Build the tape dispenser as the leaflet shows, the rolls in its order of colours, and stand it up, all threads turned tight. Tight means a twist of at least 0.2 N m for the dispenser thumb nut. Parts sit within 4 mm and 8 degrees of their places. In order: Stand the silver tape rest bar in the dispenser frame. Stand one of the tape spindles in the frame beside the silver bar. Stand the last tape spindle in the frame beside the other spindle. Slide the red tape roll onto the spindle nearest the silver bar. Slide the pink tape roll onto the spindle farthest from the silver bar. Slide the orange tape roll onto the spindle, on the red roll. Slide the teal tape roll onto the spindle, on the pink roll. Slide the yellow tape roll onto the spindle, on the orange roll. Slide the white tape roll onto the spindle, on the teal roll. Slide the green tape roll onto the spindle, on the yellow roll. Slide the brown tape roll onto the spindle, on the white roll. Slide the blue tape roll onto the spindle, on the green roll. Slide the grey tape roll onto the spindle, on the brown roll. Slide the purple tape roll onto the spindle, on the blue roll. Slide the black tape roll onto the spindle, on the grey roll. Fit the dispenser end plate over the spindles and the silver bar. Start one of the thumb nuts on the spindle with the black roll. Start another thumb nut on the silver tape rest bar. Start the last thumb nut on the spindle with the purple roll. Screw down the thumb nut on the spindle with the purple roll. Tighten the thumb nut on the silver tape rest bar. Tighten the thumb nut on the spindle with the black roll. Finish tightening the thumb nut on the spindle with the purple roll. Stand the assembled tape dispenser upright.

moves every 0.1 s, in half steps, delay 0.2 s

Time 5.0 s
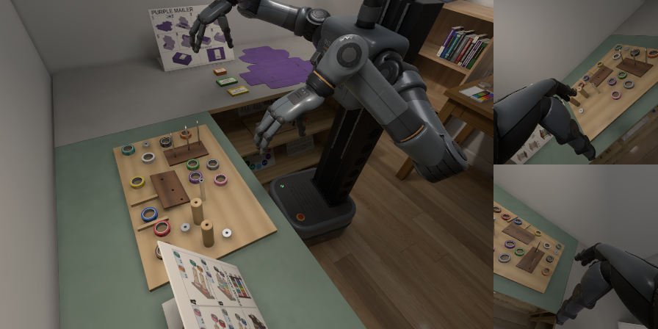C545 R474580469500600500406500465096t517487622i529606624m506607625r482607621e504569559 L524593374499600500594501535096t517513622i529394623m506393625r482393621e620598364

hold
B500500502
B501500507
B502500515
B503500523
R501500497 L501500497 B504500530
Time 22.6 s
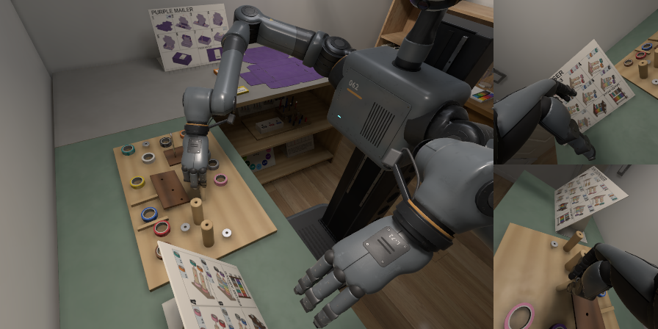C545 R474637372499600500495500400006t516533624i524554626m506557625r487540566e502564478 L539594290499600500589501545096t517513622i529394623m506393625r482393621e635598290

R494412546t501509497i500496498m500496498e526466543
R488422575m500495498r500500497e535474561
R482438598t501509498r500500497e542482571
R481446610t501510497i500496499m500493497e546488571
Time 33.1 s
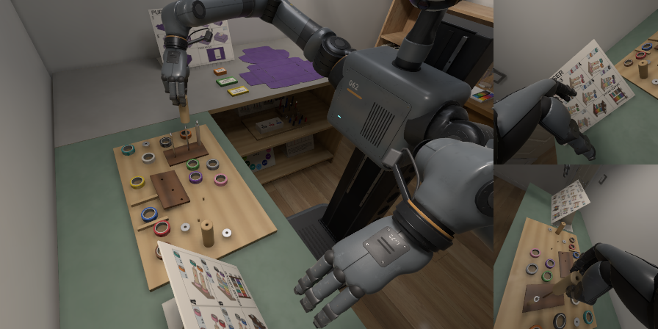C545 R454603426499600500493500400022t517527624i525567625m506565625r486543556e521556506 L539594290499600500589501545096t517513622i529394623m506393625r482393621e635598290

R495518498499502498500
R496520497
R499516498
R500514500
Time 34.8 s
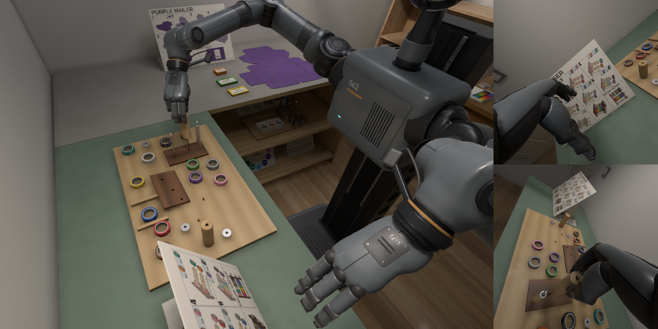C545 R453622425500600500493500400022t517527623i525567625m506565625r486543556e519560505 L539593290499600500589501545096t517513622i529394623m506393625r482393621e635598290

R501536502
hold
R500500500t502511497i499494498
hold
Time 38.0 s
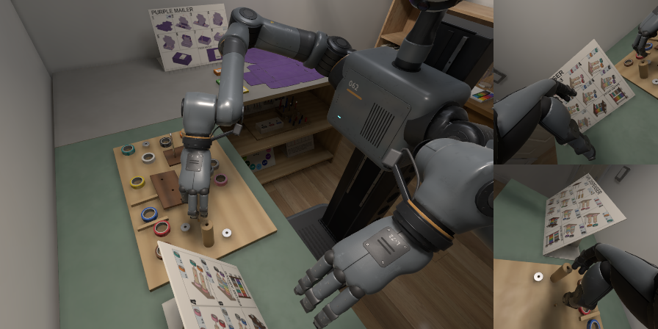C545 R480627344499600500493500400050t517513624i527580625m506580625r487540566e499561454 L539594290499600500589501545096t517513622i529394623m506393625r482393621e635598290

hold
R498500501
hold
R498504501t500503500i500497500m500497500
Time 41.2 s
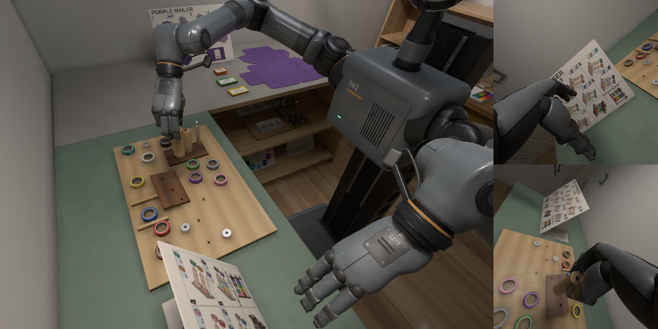C545 R456605390498600499493499400022t517526623i525566625m506563625r487542557e507557487 L539594290499600500589501545096t517513622i529394623m506393625r482393621e635598290

R459496580
R472504556
R486508529
R495510509502500499500
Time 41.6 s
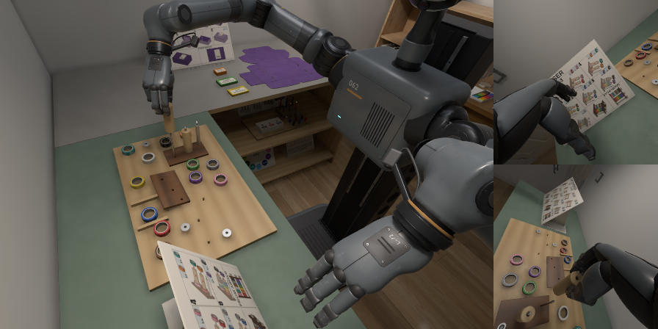C545 R445602411499600499493499400022t517526623i525566625m506563625r487542557e511557494 L539593290499600500589501545096t517513622i529394623m506393625r482393621e635598290

hold
hold
hold
hold
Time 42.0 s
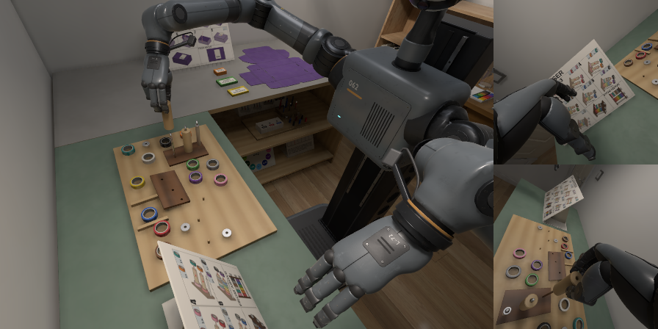C545 R443604415499600500493500400022t517526623i525566625m506563625r487542557e512558495 L539594290499600500589501545096t517513622i529394623m506393625r482393621e635598290

R499508498501500497500
R497516495500500496500
R496520497
R498516501
R500514500
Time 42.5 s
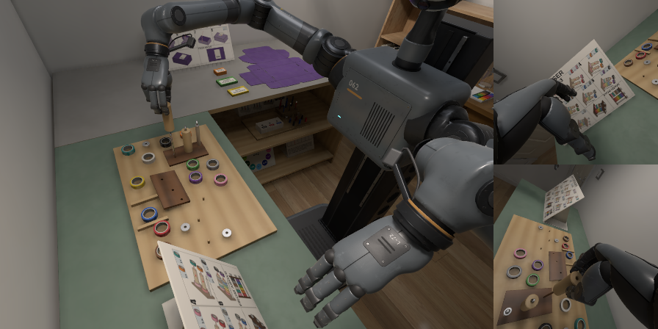C545 R443605415501600500493501400022t517526623i525566625m506563625r487542557e511559494 L539593290499600500589501545096t517513622i529394623m506393625r482393621e635598290

R502514499
R502514499
R500514500
hold
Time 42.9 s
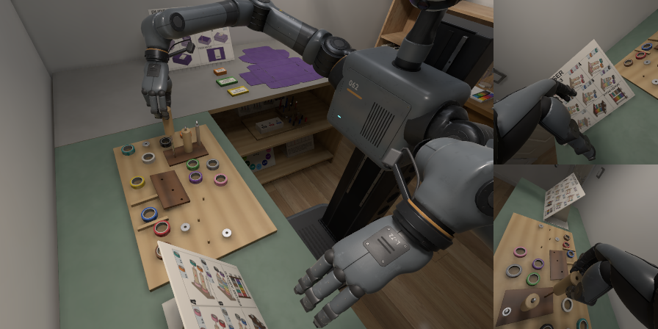C545 R443609415501600500493500400022t517526623i525566625m506563625r487542557e510560494 L539593290499600500589501545096t517513622i529394623m506393625r482393621e635598290

hold
hold
hold
R500530500
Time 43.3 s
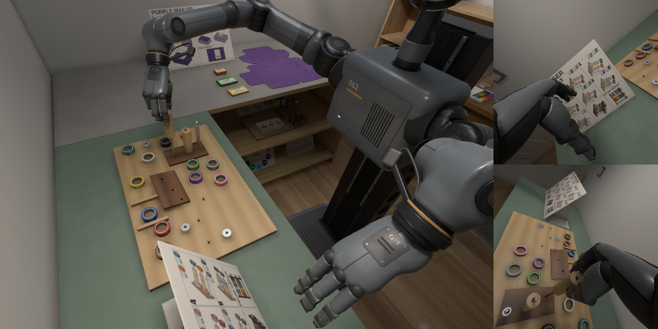C545 R443611415501600500493500400022t517526623i525566625m506563625r487542557e510561494 L539593290499600500589501545096t517513622i529394623m506393625r482393621e635598290

R498562501
R498582501e494516496
R500586500
R500578500500500500500
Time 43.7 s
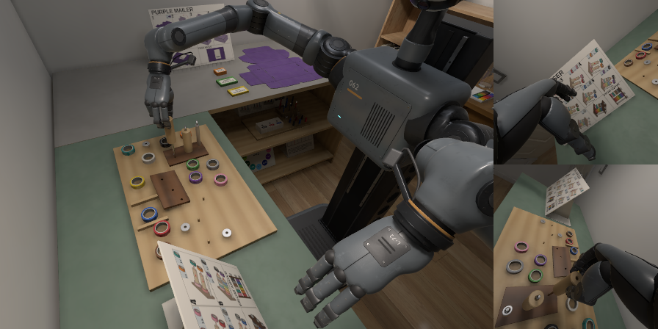C545 R443620415501600500493500400022t517526623i525566625m506563625r487542557e510563494 L539593290499600500589501545096t517513622i529394623m506393625r482393621e635598290

R500564500
R500536500
hold
hold
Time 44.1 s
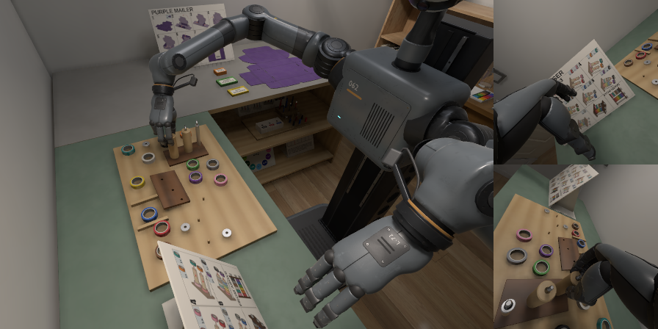C545 R443635415502600501493501400022t517526623i525566625m506563625r487542557e508567493 L539593290499600500589501545096t517513622i529394623m506393625r482393621e635598290

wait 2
R500500500t500506499i500496499m500498499
Rt500501500i500499500m500499500
Rt500499500i500501500m500501500
Rt500499500i500502500m500502500
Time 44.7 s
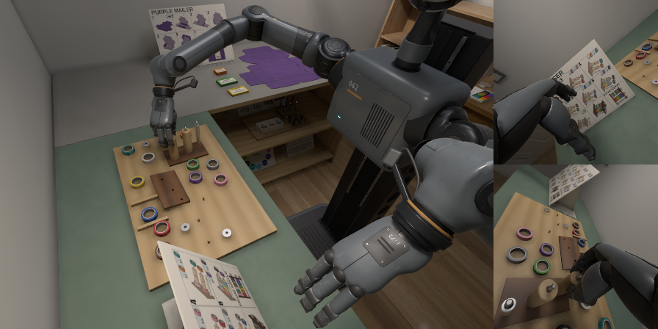C545 R443636415501600500493501400023t517526623i525566625m506564625r487542557e508568493 L539594290499600500589501545096t517513622i529394623m506393625r482393621e635598290

Rt500498500i500503500m500502500
R500494500t500497500i500503500m500503500
R500472500500502500500t500492500i501508500m500510500r500499504
R502448495500504500500t500488500i501512500m500515500r500499505
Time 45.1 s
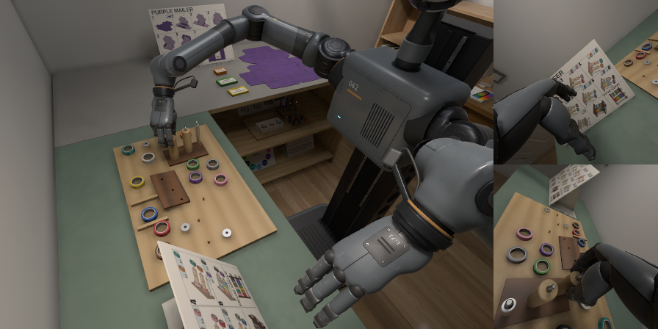C545 R443636415501600501493501400027t516524624i525569625m506566625r487542557e508568493 L539594290499600500589501545096t517513622i529394623m506393625r482393621e635598290

R505424478500510500500t500485500i501515500m500517500r500499505
R505414455500516500500t500490500r500499505e501466488
R507444423501522502500r500499505e490472471
R509490397501528502500e480486456
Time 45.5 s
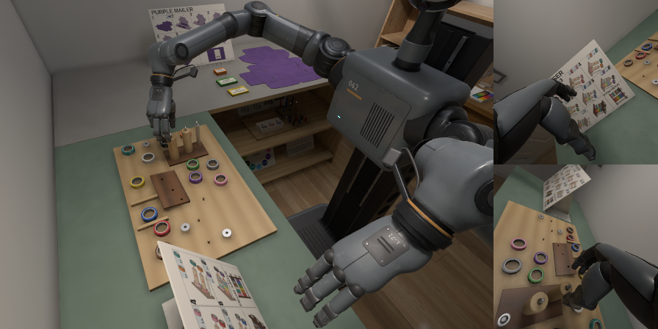C545 R443623411501600500487500401056t516510624i527583625m506582625r487541562e509564494 L539593290499600500589501545096t517513622i529394623m506393625r482393621e635598290

R510528390500530500500e476496447
R509550393500530500500
R510562394499528503500
R511566396499528503500
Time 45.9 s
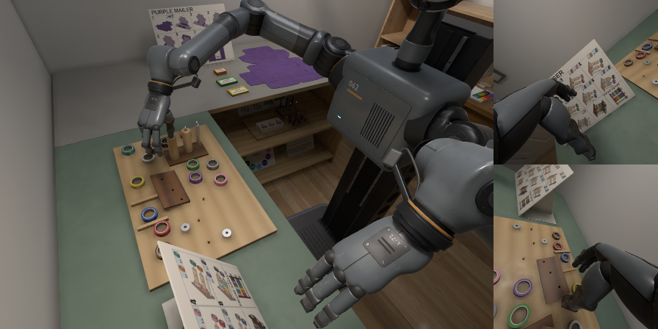C545 R445622390501600501467501406062t516507624i527586625m506586625r487540566e505560485 L539594290499600500589501545096t517513622i529394623m506393625r482393621e635598290

R510566399499528503500
R509564397499530503500
R510560394499530503500e489528405
R511552396499528503500e495532400
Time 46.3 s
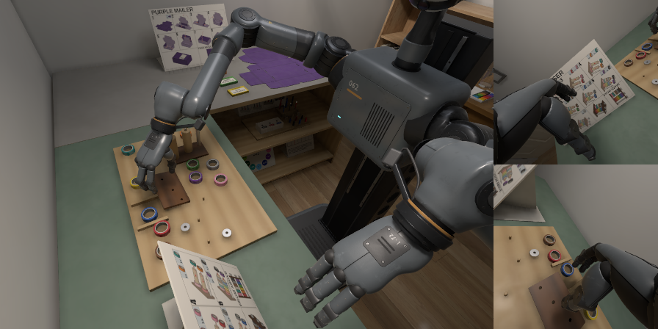C545 R447635367501600501448501415062t516507624i527586625m506586625r487540566e500564468 L539593290499600500589501545096t517513622i529394623m506393625r482393621e635598290

R508534413499522503500e501528412
R507518438499516503500
R504506467
hold
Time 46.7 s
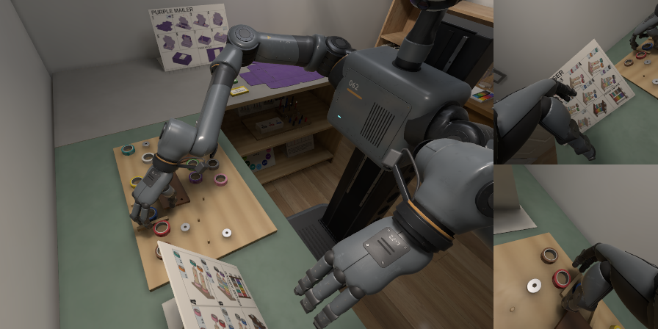C545 R449645347500600501433501426062t516507624i527586625m506586625r487540566e498570447 L539594290499600500589501545096t517513622i529394623m506393625r482393621e635598290

hold
R500502500500502500500
hold
R500500500
